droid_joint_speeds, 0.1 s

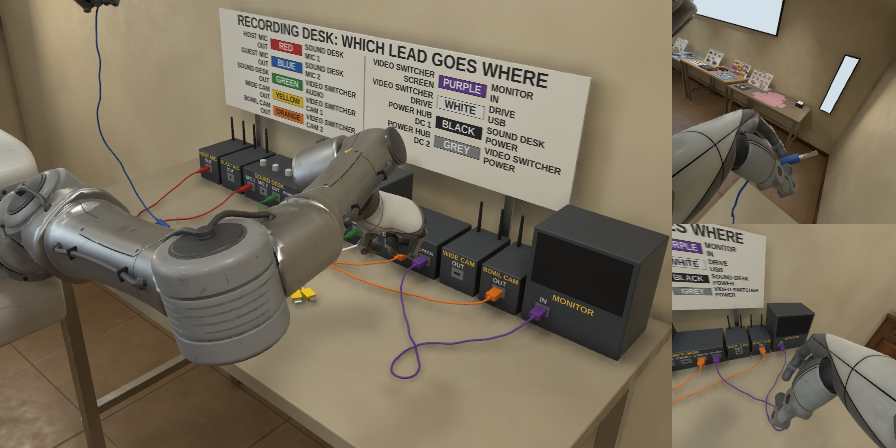R joints 124 119 -120 122 -105 55 -99, 500 -443 1092, 27 33 -91, 77 -64 0, 10, tips 17 32 122, 18 69 124, 7 47 80, -11 43 71. L joints 151 65 -133 92 -93 115 -8, 547 422 1364, 54 54 -65, 71 -71 0, 1, tips 18 -39 122, 20 -63 124, 7 -49 68, -11 -47 60. Torso joints 701. Base. Camera -236 -1012 1609, 65 61 -45, 68 -73 0

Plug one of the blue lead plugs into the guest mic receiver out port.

[0.00, 0.00, 0.00, 0.00, 0.00, 0.00, 0.00, 0.91, 0.000, 0.000, 0.000, 0.000, 0.000, 0.000, 0.000, 0.000, 0.000, 0.000, 0.000, 0.000, 0.00, 0.00, 0.00, -0.01, 0.00, 0.00, -0.02, 1.00, 0.000, 0.000, 0.000, 0.000, 0.000, 0.000, 0.000, 0.000, 0.000, 0.000, 0.000, 0.000, 0.000, 0.000, 0.000, 0.00]
